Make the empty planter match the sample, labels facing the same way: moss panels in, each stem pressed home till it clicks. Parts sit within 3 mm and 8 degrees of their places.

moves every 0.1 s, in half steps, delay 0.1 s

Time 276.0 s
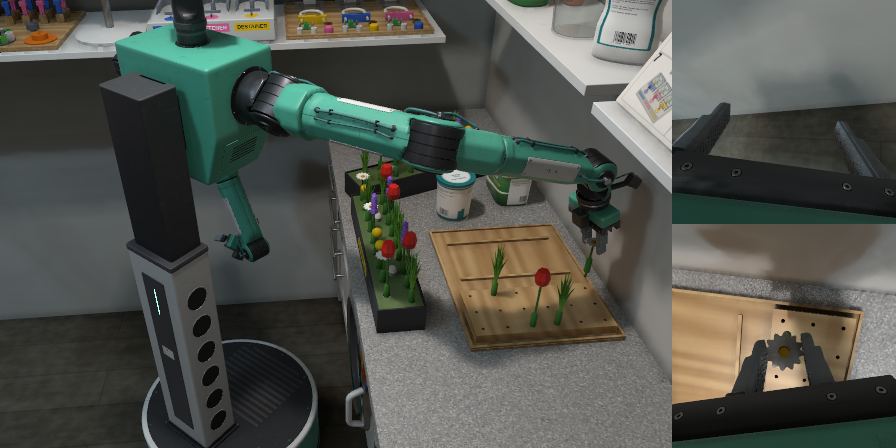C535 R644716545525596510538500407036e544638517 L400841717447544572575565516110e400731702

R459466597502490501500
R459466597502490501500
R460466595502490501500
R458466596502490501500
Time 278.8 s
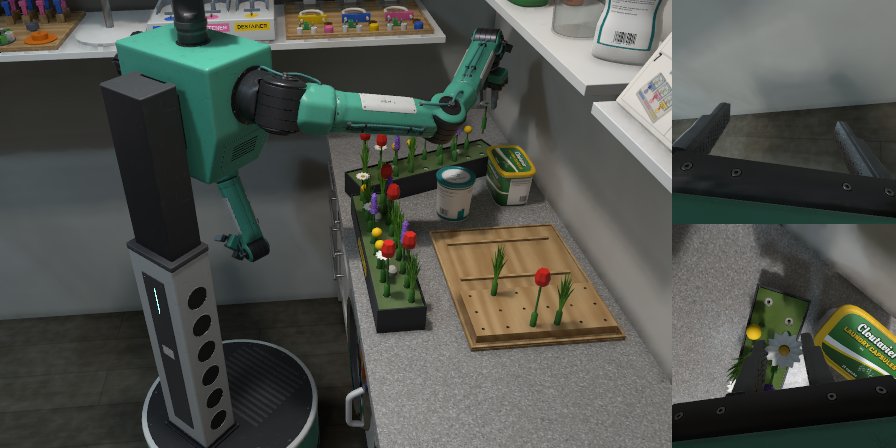C535 R614700703516596521579501439036e562668608 L400841717447544572575565516110e400731702

R508548567501494498500
R503554538
R502544513
R500528500
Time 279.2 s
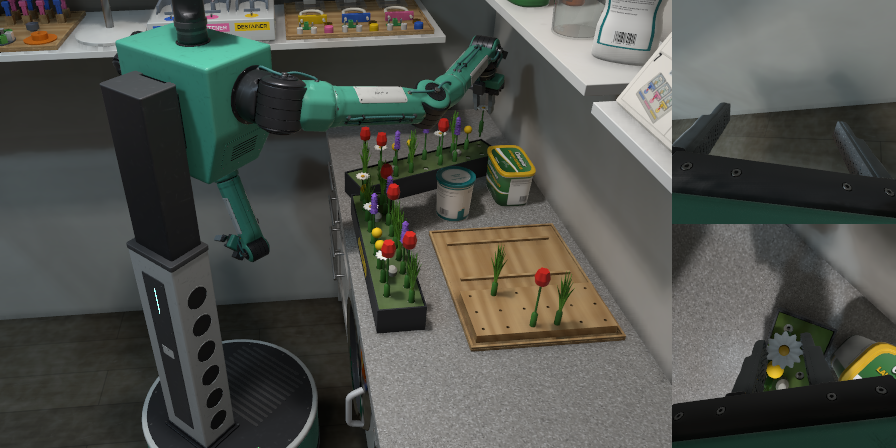C535 R616711716515597521581500442036e555667626 L400841717447545572575565515110e400731702

R499512496
R497502497500498500500
R496498499
hold
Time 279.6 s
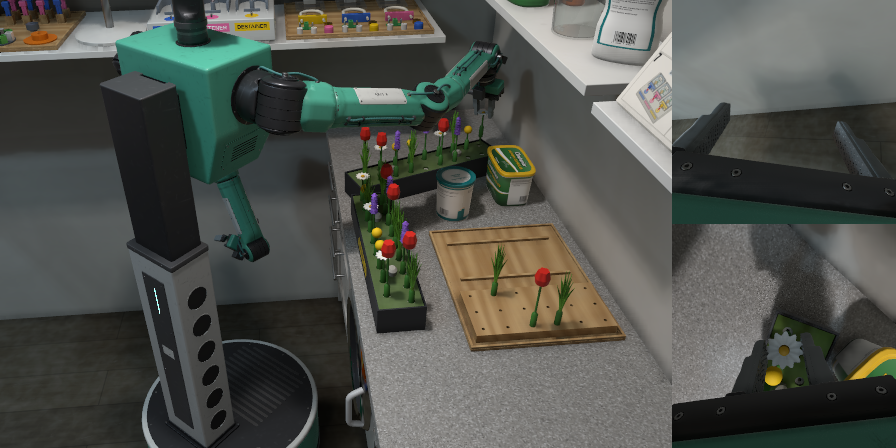C535 R616713716515596522582500442036e554668627 L400841717447544572575565516110e400731702

R496498499
R498508499
R502518501
R499522502
